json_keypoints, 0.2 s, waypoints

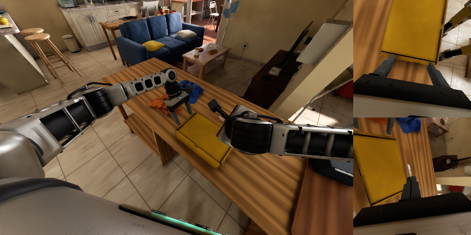R 418 -100 1011, 73 -5 -68, 63 -34 70, 0. L 497 74 898, -25 -43 -87, -87 49 0, 84. Base. Head 14 50. Camera 115 18 1348, 63 15 -76, 24 -97 0
{"right": {"points": [330.4, -93.4, 1092.5, 411.7, -96.0, 1003.8, 424.4, -103.0, 1017.9]}, "left": {"points": [527.2, 126.3, 1002.2, 452.3, 100.0, 898.4, 542.4, 48.7, 898.2]}, "base": [0.0, 0.0, 0.000], "head": [0.242, 0.870]}

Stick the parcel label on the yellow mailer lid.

{"right": {"points": [312.2, -50.7, 1063.8, 394.2, -54.0, 975.7, 406.6, -60.9, 989.8]}, "left": {"points": [526.1, 126.1, 982.3, 451.3, 99.7, 878.3, 541.4, 48.5, 878.2]}, "base": [-0.1, 0.0, 0.000], "head": [0.240, 0.869]}
